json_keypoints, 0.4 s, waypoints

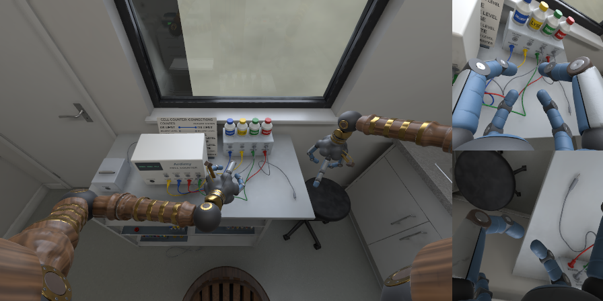R 648 -478 994, 0 1 -100, 48 88 1, 22, tips 0 -21 163, 146 0 157, 0 21 163, -143 0 161. L 539 -11 1084, 85 -23 -48, 37 -39 84, 56, tips 0 38 179, 37 0 179, 0 -38 179, -38 0 179. Base. Head 0 50. Camera 114 -2 1744, 64 0 -77, 0 -100 0
{"right": {"points": [648.0, -479.0, 1114.3, 637.6, -496.2, 994.1, 657.6, -459.7, 994.4], "thumb": [0.0, -20.7, 162.6], "index": [146.1, 0.0, 157.5], "middle": [0.0, 20.5, 162.5], "ring": [-142.5, 0.0, 160.7]}, "left": {"points": [437.4, 16.3, 1141.5, 553.3, -25.5, 1116.2, 525.1, 4.0, 1052.1], "thumb": [0.0, 37.7, 178.8], "index": [37.3, -0.1, 178.6], "middle": [0.2, -37.8, 178.6], "ring": [-38.0, 0.4, 178.6]}, "base": [0.0, 0.0, 0.000], "head": [0.001, 0.874]}

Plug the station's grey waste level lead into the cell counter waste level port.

{"right": {"points": [628.8, -496.9, 1052.9, 623.8, -517.4, 932.9, 632.9, -476.3, 932.8], "thumb": [0.0, -20.4, 162.3], "index": [146.0, 0.0, 157.1], "middle": [0.0, 20.8, 162.7], "ring": [-147.0, 0.0, 156.2]}, "left": {"points": [437.3, 15.9, 1140.6, 553.4, -26.0, 1115.4, 524.9, 3.8, 1051.0], "thumb": [0.0, 37.8, 178.8], "index": [37.8, -0.1, 178.3], "middle": [0.2, -39.1, 178.2], "ring": [-38.7, 0.3, 178.9]}, "base": [-0.1, 0.1, 0.000]}
